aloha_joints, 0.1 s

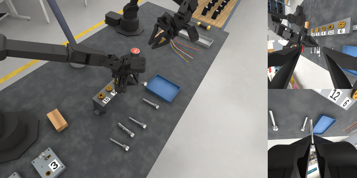R joints 52 11 101 -13 28 44, 399 -70 139, 47 43 -77, -37 89 27, 4. L joints 35 29 56 50 86 19, 400 42 262, -33 -71 -63, 13 62 -77, 46. Camera 556 -455 637, -24 56 -79, 87 48 8
[0.610, 0.506, 0.972, 0.880, 1.495, 0.331, 0.70, 0.910, 0.199, 1.768, -0.227, 0.494, 0.767, 0.06]

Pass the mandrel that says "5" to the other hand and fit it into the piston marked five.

[0.646, 0.513, 1.012, 0.879, 1.437, 0.313, 0.70, 0.962, 0.131, 1.792, -0.243, 0.477, 0.742, 0.00]
